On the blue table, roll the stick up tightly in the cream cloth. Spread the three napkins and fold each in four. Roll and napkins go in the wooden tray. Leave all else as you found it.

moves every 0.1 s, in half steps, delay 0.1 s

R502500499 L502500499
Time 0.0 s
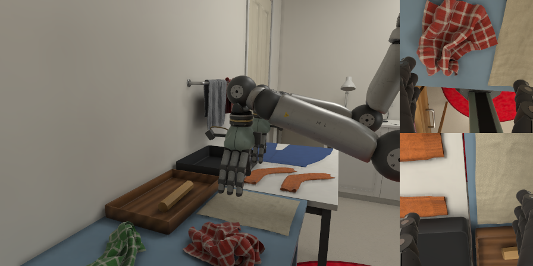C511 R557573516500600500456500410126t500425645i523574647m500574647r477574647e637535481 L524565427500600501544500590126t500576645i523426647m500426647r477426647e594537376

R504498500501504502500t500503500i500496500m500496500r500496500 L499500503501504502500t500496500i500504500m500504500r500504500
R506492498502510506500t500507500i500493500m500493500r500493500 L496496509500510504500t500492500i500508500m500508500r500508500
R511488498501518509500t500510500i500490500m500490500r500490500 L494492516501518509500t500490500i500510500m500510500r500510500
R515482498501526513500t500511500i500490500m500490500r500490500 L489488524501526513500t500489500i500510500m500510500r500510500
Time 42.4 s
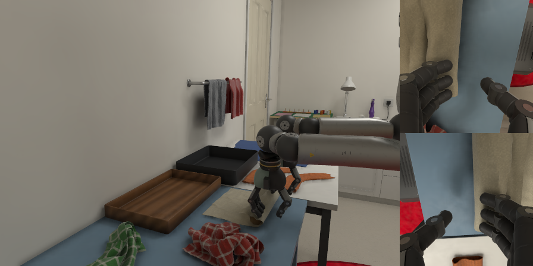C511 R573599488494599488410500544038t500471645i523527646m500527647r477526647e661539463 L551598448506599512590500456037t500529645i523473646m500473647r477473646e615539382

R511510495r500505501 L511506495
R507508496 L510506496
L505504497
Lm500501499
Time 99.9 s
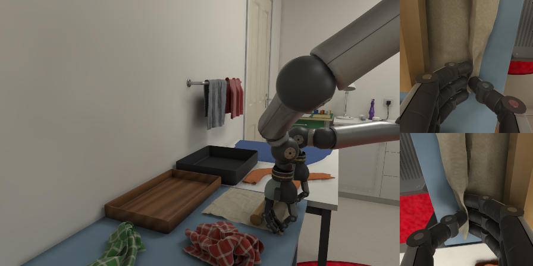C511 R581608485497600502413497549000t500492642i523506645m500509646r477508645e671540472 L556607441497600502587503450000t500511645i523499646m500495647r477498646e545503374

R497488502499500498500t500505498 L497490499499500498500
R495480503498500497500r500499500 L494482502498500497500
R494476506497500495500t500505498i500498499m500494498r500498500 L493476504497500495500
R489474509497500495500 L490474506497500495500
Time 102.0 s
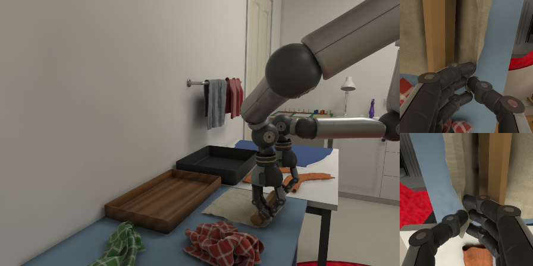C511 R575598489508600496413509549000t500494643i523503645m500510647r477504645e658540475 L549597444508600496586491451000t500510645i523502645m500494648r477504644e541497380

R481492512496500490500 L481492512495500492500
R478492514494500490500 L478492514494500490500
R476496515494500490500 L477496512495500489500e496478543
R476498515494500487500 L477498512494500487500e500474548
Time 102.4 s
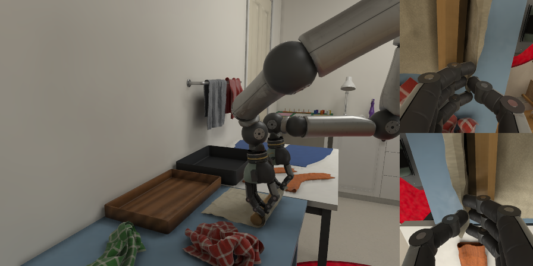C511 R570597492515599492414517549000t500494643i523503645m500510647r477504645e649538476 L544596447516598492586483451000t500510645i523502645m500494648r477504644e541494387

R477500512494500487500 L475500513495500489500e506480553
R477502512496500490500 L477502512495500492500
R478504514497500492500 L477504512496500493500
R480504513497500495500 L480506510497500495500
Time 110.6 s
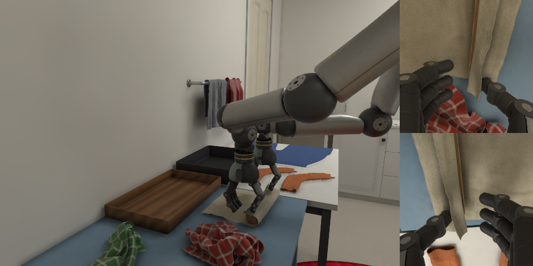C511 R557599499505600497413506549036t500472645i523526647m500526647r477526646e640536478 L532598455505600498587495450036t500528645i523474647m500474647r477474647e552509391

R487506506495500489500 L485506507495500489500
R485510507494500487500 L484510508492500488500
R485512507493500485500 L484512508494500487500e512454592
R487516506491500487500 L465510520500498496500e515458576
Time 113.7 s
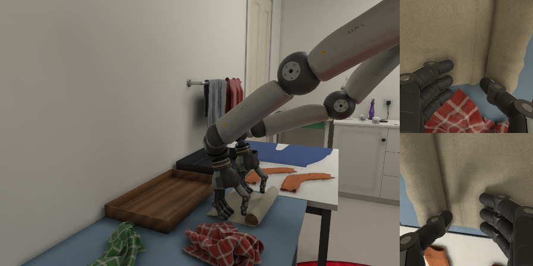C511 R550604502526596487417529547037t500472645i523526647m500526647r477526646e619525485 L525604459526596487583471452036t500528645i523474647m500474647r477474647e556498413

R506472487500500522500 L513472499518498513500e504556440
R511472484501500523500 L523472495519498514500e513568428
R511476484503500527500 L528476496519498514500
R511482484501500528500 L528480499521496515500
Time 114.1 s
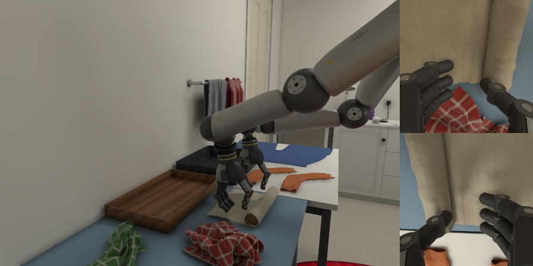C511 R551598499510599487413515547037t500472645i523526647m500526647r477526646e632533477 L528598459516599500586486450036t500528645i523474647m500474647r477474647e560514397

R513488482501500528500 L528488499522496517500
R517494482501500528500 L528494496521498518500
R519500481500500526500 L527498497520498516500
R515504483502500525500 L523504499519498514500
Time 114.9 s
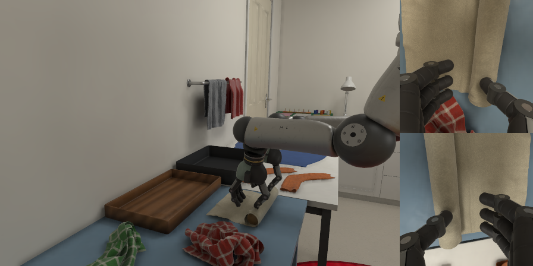C511 R555597493478597489413486547037t500472645i523526647m500526647r477526647e650538467 L537596459497597524587514453036t500528645i523474647m500474647r477474647e573529374

R506508498 L505508497
R513506494 L513506494
R515506493 L516504492
R516504492t500499500 L516504492
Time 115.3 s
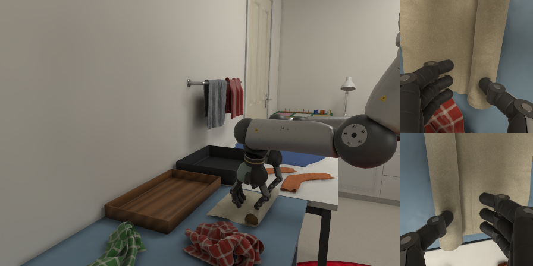C511 R556597493479597489413486547035t500474645i523526647m500526647r477526646e652538466 L538597459497597524587514453034t500526644i523474647m500474647r477474647e574530373

R519504493 L516504492t500503501
R519506493t500498500 L518504491t500503501
R519506493 L518506491t500503501
R518506491 L516504492t500501500
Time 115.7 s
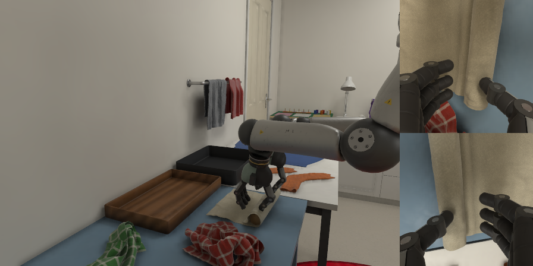C511 R560598491479597489413486547036t500473645i523526647m500526647r477526646e655539464 L541597457497597524587514453036t500528645i523474647m500474647r477474647e577531371

R516504492 L515504493
R515504493 L515504493t500499500
R515504493 L515504493
R515504493 L515506493
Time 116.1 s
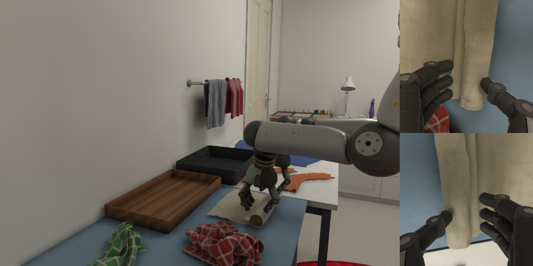C511 R563599489479597489413486547037t500472645i523526647m500526647r477526646e658539463 L544598456497597524587514453036t500528645i523474647m500474647r477474647e579532369

R515506493t500501500 L515506493
R515506493 L515506493
R516508495 L515508493
R513508494 L515510493
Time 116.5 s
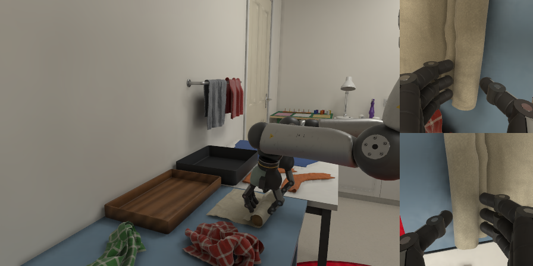C511 R566599488479597489413486547036t500472645i523526647m500526647r477526646e661539462 L547599454497597524587514453036t500528645i523474647m500474647r477474647e580533366

R513508494 L513508494
R513508494 L513508494
R510508496
hold
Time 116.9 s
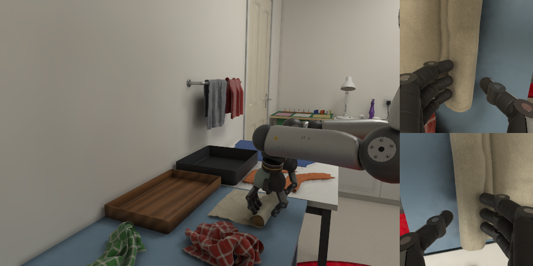C511 R568601487479597489413486547036t500473645i523526647m500526647r477527647e664539461 L550600453497597524587514453036t500528645i523474647m500474647r477473646e582533365

hold
Lr500502500
Rr500498500
hold
Re493500507
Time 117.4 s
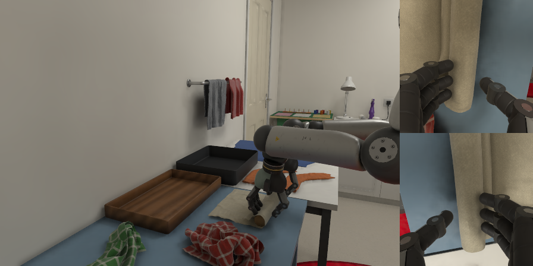C511 R568601487478597489413486547036t500473645i523526647m500526647r477527646e664539461 L550600453497597524587514453036t500528645i523474647m500474647r477473646e582533365

Rr500497500e492502517 Lr500503500
Re490502521
Re488502522
Re487500525
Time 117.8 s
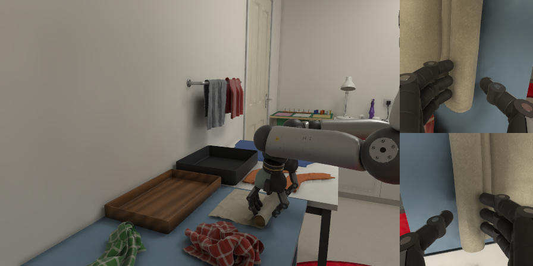C511 R568601487478597490413486547036t500473645i523526647m500526647r477526646e663540467 L550600453497597524587514453036t500528645i523474647m500474647r477474646e582533365

Re487500527
R502502499e486500530
Re486498533
Re486498537
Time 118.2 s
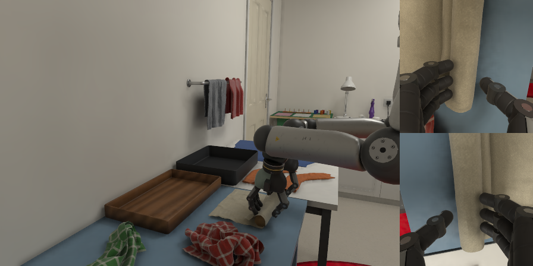C511 R568601487479597490413486547036t500473645i523526647m500526647r477526647e662540475 L550600453497597524587514453036t500528645i523474647m500474647r477474646e582533365

Re486496542
Re488494548
Re490492554
Re488490560 Lr500502501
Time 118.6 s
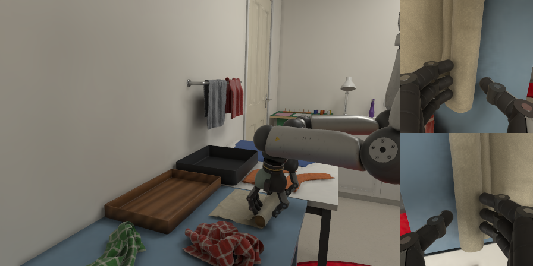C511 R568601487479597490413486547036t500473645i523526647m500526647r477525647e661539486 L550600453497597524587514453036t500528645i523474647m500474647r477474646e582533365

Re488486562
Re487482565
Re485478566 Lr500502500
Re485476566
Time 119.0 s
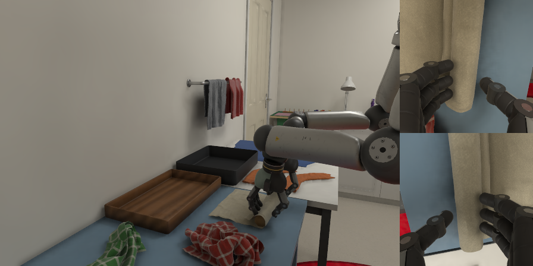C511 R568601487479597490413486547036t500473645i523526647m500526647r477525647e660535501 L549600453497597524587514453036t500528645i523474647m500474647r477474647e582533365

R501502497e483472566
Rr500500501e481468562
Re479466561
Re477464557
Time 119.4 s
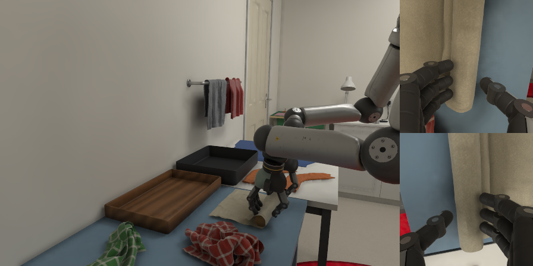C511 R568601487479597490413486547036t500473645i523526647m500526647r477526647e656528515 L549600453497597524587514453036t500528645i523474647m500474647r477474647e582533365

Re475462554
Rr500499500e473460551
Rr500499499e471460547
R502502499e469458544 Lr500501500
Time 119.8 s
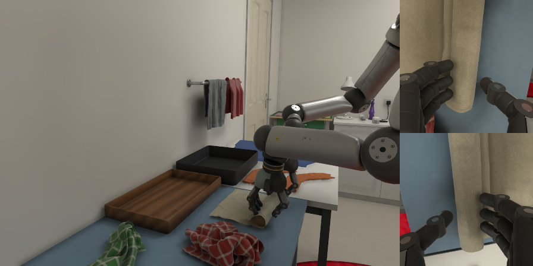C511 R568601487478597490413486547036t500473645i523526647m500526647r477526647e651520526 L550600453497597524587514453036t500528645i523474647m500474647r477475647e582533365

Re467456540
R501498497499498498500e467460530 L503502498
R497488495497498495500e468474513 L502492499498500494500
R496480493496500493500e473486503 L501482497497500492500r500500499
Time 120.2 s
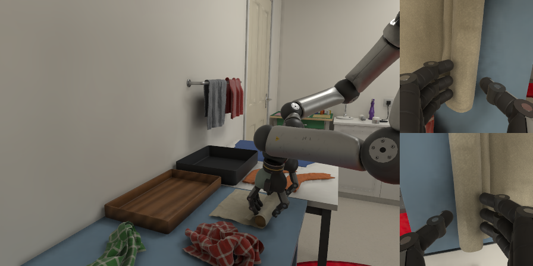C511 R568600487480597488412488547036t500473645i523526647m500526647r477526647e645512532 L550599453499597523587512453036t500528645i523474647m500474647r477475647e582533366

R500482493496500493500e476488503 L505480497497500492500e485494529
R509486492495500492500r500501500e481488503 L511484498497500492500r500499500e470486519
R513492491496500490500e487492501 L512490497496500493500e441470504
R515498493497500492500 L511500491496500493500e427462490
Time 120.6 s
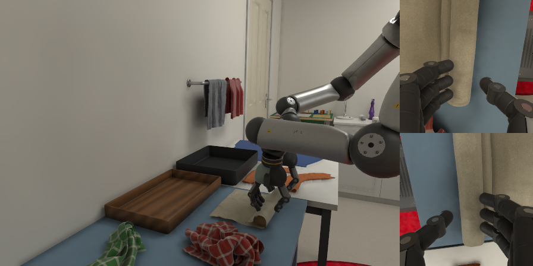C511 R569596485486598485412495547036t500473645i523526647m500526647r477526647e641510533 L552595453504598521588507453036t500528645i523474647m500474647r477474646e575530368

R508506495 L507508488497500495500e449472490
R503510498 L506512494e476486496
R503510498 L503510498e486490500
R503506498 L503506498e487490499
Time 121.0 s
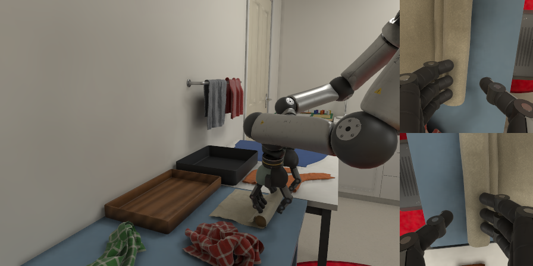C511 R570598485488598484412496547036t500473645i523526647m500526647r477526646e641511532 L553597451506598519588504453036t500528645i523474647m500474647r477474647e568526366

R508502495 L510504496e488492496
R513502494r500499500 L513502494e491494494
R515502493 L513502491e491494494
R515502493 L515502493e491494494
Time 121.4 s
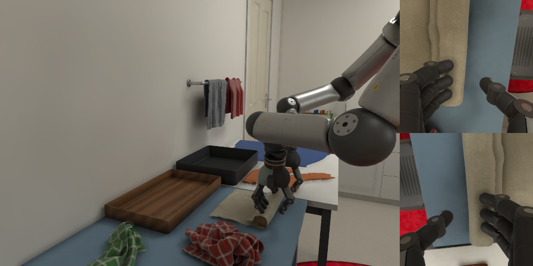C511 R572598484488598485412496547036t500473645i523526647m500526647r477527646e642511533 L555597450506598519588504453036t500528645i523474647m500474647r477473647e566525364

R516502492 L516502492e491494494
R516502492 L513504491e490494492
R513504491r500499501 L513504491e491494494
R512504492 L515504493e491492494
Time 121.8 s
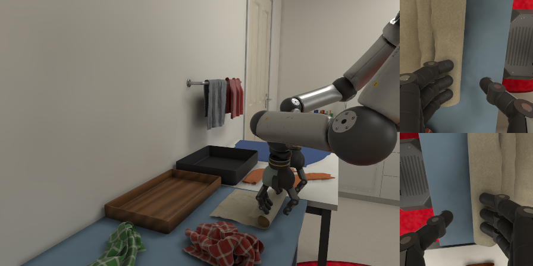C511 R576598482488598485412496547036t500473645i523526647m500526647r477526646e644512533 L558597449506598519588504453036t500528645i523474647m500474647r477474646e565524362

R513504494 L515506493e491492494
R513506494r500501500 L512506492e491492494
R510504494 L510504496e489492498
R507502496 L506502498e488492500
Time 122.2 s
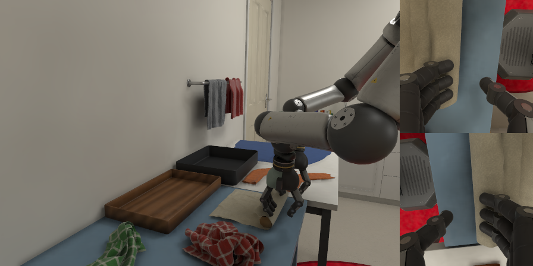C511 R578598481488598484412496547036t500473645i523526647m500526647r477525647e646512533 L560598448506598519588504453036t500528645i523474647m500474647r477475647e563523360

hold
Lr500499500
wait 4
Lr500498501
L500504500
hold
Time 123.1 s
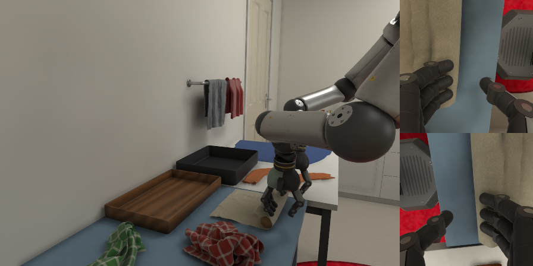C511 R578598481488598484412497547036t500473645i523526647m500526647r477526647e646512533 L560598448506598519588504453036t500528645i523474647m500474647r477474647e563522360

hold
hold
R502498499501500502500t500498500i500502500m500501500r500502500 L502498499501500502500t500501500i500499500m500499500r500497500
R502492499500500504500t500495500i500505500m500505500r500506500 L500494500502500503500t500505500i500495500m500495500r500493500
R500492500502500506500t500493500i500507500m500507500r500507500 L497494499503500505500t500507500i500493500m500493500r500491500
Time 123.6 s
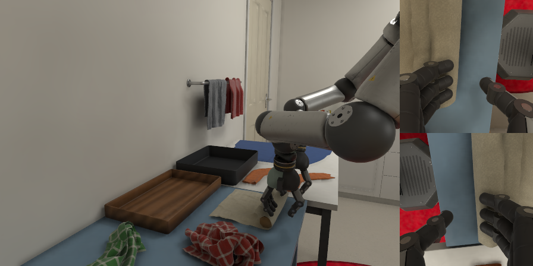C511 R578598481487598485412496547037t500472645i523527647m500526647r477527647e647512534 L560597448505598520588505453036t500528645i523474647m500474647r477473647e563522359

R497494502504500507500 L496494500504500507500r500494500
R492498503505500508500 L492498503504500507500r500498500
R489502505505500508500 L489500505505500508500
R487506506504500507500 L487504506505500508500
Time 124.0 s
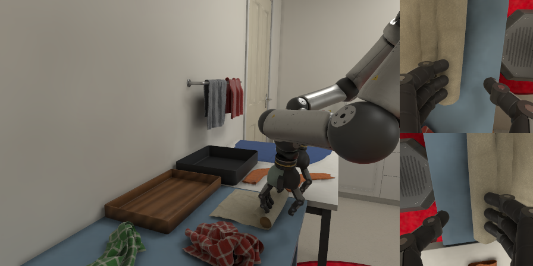C511 R577596482481597488412489547049t500466645i523533647m500533647r477533647e648512534 L558596448500597522588511453049t500534645i523468647m500467647r477466647e563522357

R487508506503500508500 L487510506505500508500
R486512504504500510500 L487514506504500510500
R487518506505500508500 L487518506503500508500
R489520505505500508500 L489520505504500507500
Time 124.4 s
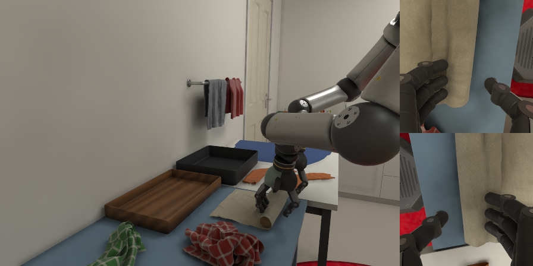C511 R573598483476597491413483546049t500466645i523533647m500533647r477533647e649512534 L555598450494597525587518453049t500534645i523467647m500467647r477467647e564522356

R490522504504500510500 L489522505505500508500
R494522502504500510500 L494522502505500508500
R498522501504500510500 L498522501505500508500
R500518500504500507500 L500518500504500507500
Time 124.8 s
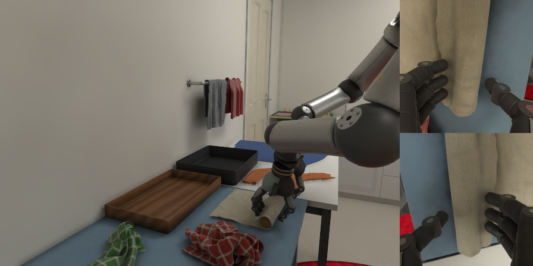C511 R571603484470595494414476546049t500466645i523533647m500533647r477533647e652514534 L553602451489595529586524454049t500534645i523467647m500467647r477467647e565523353

R500514500503500505500 L501514497503500505500
hold
R502504499
R502502499
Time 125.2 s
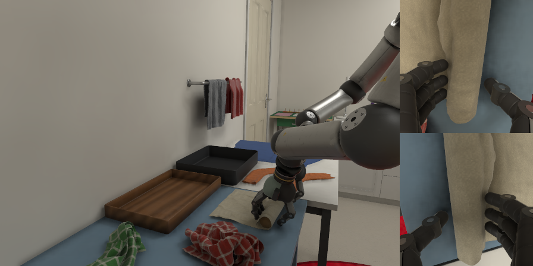C511 R570605484467594495415473545049t500466645i523533647m500533647r477533647e653514533 L552605451486594530585527454049t500534645i523467647m500467647r477467647e565523352

hold
Lt500501500
hold
hold
R502502499
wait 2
R501504497495500492500 L500504500496500493500t500502500
R502506499491500482500 L501506502492500484500t500502499
R501506502490500480500 L502508503490500480500t500501500
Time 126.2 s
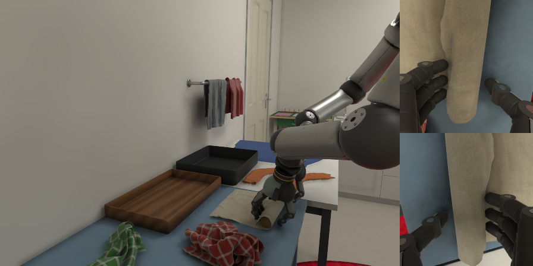C511 R571606484471595493414477546049t500466645i523533647m500533647r477533647e650514532 L553605451490595528586523454050t500535645i523467647m500467647r477467647e565523355

R504504507490500480500 L503506505490500480500
R509502513493500485500 L509502513491500487500t500499500
R514500522497500492500 L514500522496500493500
R517500527 L518500529
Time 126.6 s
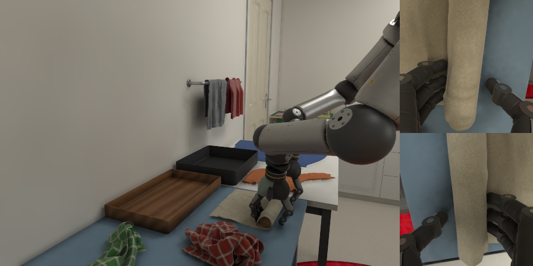C511 R572606486483598487412491547050t500466645i523533647m500533647r477533647e647514532 L554606454501598522588510453050t500535645i523467647m500467647r477467647e564524364

R519502530 L519500530
R518502531e515484519 L518502529
R518502531e513482520 L518502529
R516502528 L517502530
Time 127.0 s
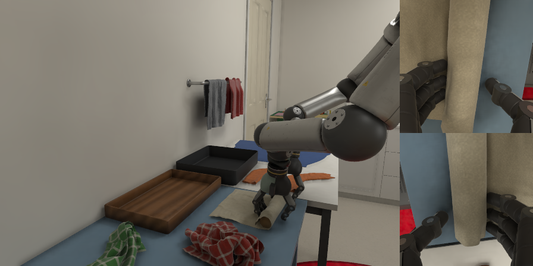C511 R576606494483598487412491547050t500466645i523533647m500533647r477533647e651511536 L558606460502598522588509453050t500535645i523467647m500467647r477467647e566525370

R512502523 L513502525
R504500502 L502500503
R492500479 L490502478500500500500
R484500463 L484502463
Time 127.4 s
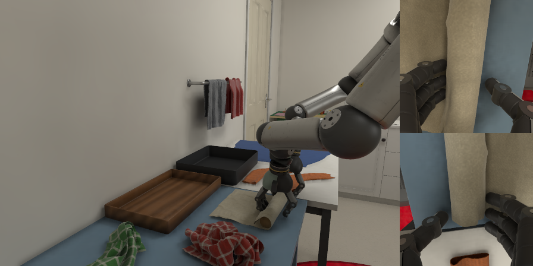C511 R577606497483598486412491547050t500466645i523533647m500533647r477533647e652510537 L559606464501598522588509453050t500535645i523467647m500467647r477467647e566525372

R480500458 L480502458
R480502458501500502500 L480500458501500502500e486490464
R482502464502500503500 L484500463502500503500
R486500471504500507500 L486500471503500505500
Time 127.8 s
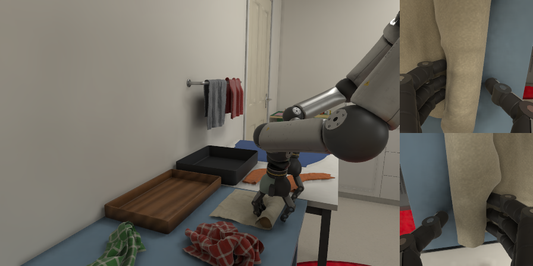C511 R573606488483598487412491547050t500466645i523533647m500533647r477533647e647513532 L555605455501598522588510453050t500535645i523467647m500467647r477467647e564523363

R492498477503500508500 L492500479504500507500
R499500487 L496502486
R500500496501500502500 L500502496
hold
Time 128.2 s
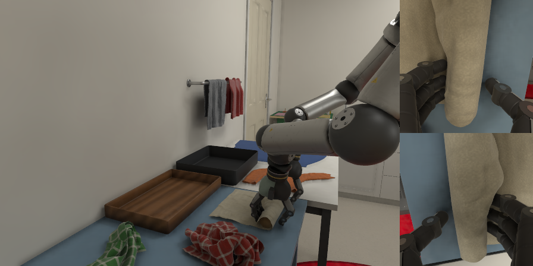C511 R571606484479597489413487547050t500466645i523534647m500533647r477533647e647514531 L553605451498597524587514453050t500535645i523467647m500467647r477467647e564523359

hold
R502502499
hold
R498502501 L502500499501500502500
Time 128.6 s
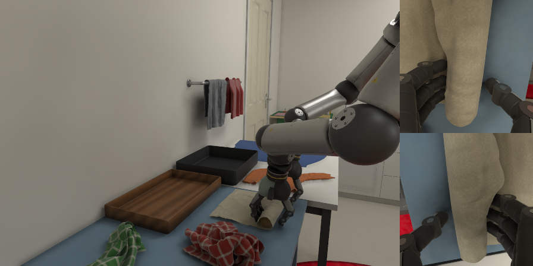C511 R571606484479597489413486547050t500466645i523533647m500533647r477533647e647514531 L553605451498597524587514453050t500535645i523467647m500467647r477467647e564523359

R489502505 L502500499502500503500
R484498508 L502502499502500503500
R484492508 L502502499502500503500
R489482505 L502502499500500504500
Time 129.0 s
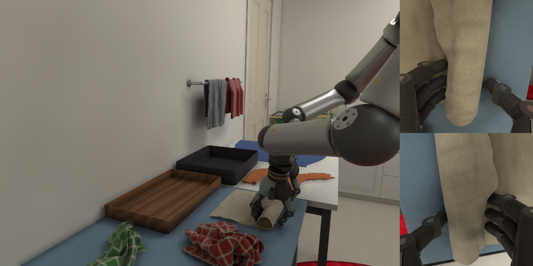C511 R568605486479597489413486547050t500466645i523533647m500533647r477533647e645514531 L553605451495597525587516453050t500535645i523467647m500467647r477467647e564523357

R497472499 L502502499502500506500
R508468497
R516468492 L502502496502500503500
R522480490501500502500 L501502497503500505500
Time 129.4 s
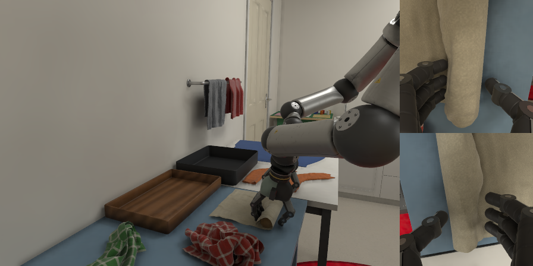C511 R569598485479597489413486547050t500466645i523533647m500533647r477533647e646512533 L553605451492596526586520454050t500535645i523467647m500467647r477467647e565523356

R526494488503500505500e516494511 L502502499503500505500
R521506489504500507500 L502502499502500503500
R510516494504500507500 L502502499502500503500
R500522500503500508500 L502502499503500505500
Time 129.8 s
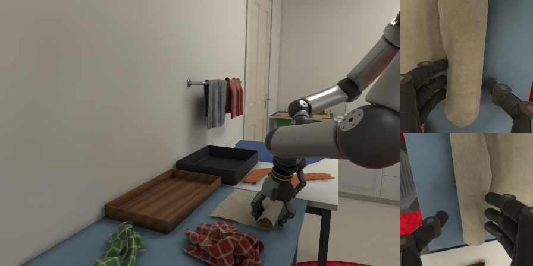C511 R573598483475596492413481546050t500466645i523533647m500533647r477533647e650512534 L553605451490595528586523454050t500535645i523467647m500467647r477467647e565523354

R494522502504500510500 L500502500503500505500
R492522503505500508500 L499504498503500505500
R497522502505500508500 L501504497503500505500
R500520500503500508500 Lt500500501
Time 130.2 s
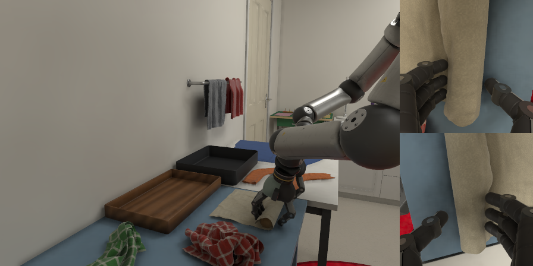C511 R571603484469595495415474545050t500466645i523533647m500533647r477533647e652514533 L553605451487594530585527454050t500535645i523467647m500467647r477467647e565523352

R500518500502500506500 L501504497502500506500
R502516499503500505500
hold
hold
